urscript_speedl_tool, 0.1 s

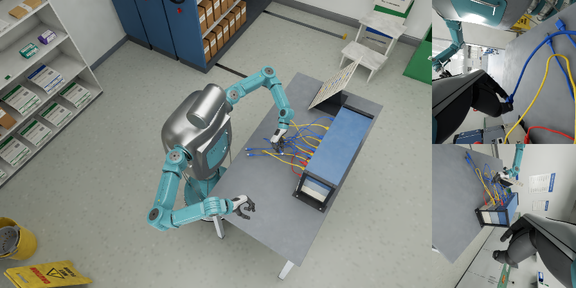R 40 1336 444, 54 76 -37, 57 -1 82, 14, tips 15 26 124, 15 68 126, 6 44 74. L 244 1577 898, 29 80 -53, 83 7 56, 1, tips 14 -35 125, 16 -58 127, 7 -45 63. Base. Camera 2526, -7 85 52, 100 9 0

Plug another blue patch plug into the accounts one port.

speedl(in_tool([0.000, 0.000, 0.000, 0.00, 0.00, 0.00]), a=5) # right
rq_move(217) # right
set_thumb([0.000, 0.000, 0.000]) # right
set_index([0.000, 0.000, 0.000]) # right
set_middle([0.000, 0.000, 0.000]) # right
speedl(in_tool([0.094, 0.013, 0.181, 0.00, 0.02, 0.05]), a=5) # left
rq_move(255) # left
set_thumb([0.000, 0.000, 0.000]) # left
set_index([0.000, 0.000, 0.000]) # left
set_middle([0.000, 0.000, 0.000]) # left
set_base([0.000, 0.000, 0.00])
